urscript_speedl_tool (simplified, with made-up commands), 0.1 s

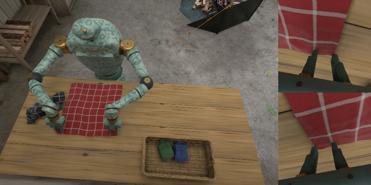R -540 1092 292, -3 91 -41, 100 0 -6, 30. L -164 1090 279, -3 91 -41, 100 0 -6, 30. Base. Camera 1900, 1 88 48, 100 -1 0

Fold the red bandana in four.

right: speedl(in_tool([0.011, 0.000, 0.037, 0.00, 0.00, 0.00]), a=5)
right: rq_move(185)
left: speedl(in_tool([0.001, -0.004, 0.040, 0.02, -0.03, -0.02]), a=5)
left: rq_move(184)
set_base([0.000, 0.000, 0.00])
